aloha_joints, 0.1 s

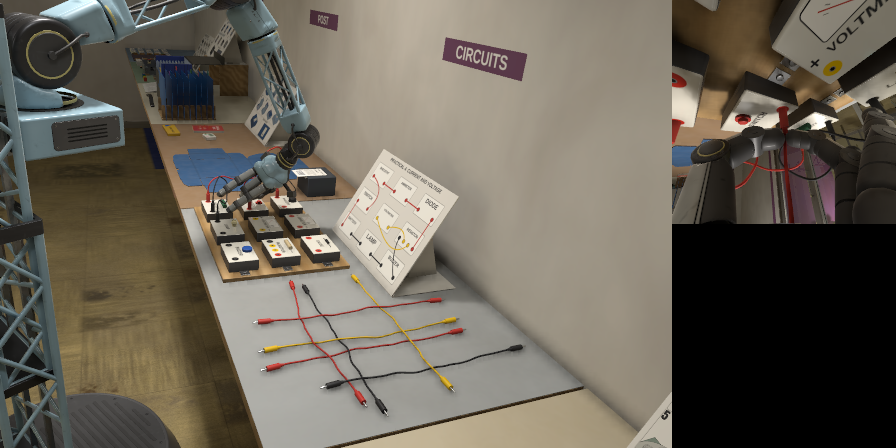R joints -1 68 -16 93 59 61 120, 667 40 80, -21 60 -77, -98 -12 17, 0, tips 0 -12 157, 30 107 170, 0 12 160, -30 101 174. Torso joints 707. Base. Camera -431 -1201 712, 72 58 -39, 65 -75 8
[-0.017, 1.182, -0.273, 1.623, 1.024, 1.072, 2.098, 0.00, 0.000, -0.012, 0.157, 0.030, 0.107, 0.170, 0.000, 0.012, 0.160, -0.030, 0.101, 0.174, 0.707, 0.000, 0.000, 0.000]

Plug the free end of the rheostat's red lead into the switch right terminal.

[-0.016, 1.183, -0.270, 1.624, 1.024, 1.073, 2.100, 0.33, 0.000, -0.051, 0.176, 0.030, 0.120, 0.160, 0.000, 0.046, 0.177, -0.030, 0.117, 0.163, 0.706, 0.000, 0.000, 0.000]
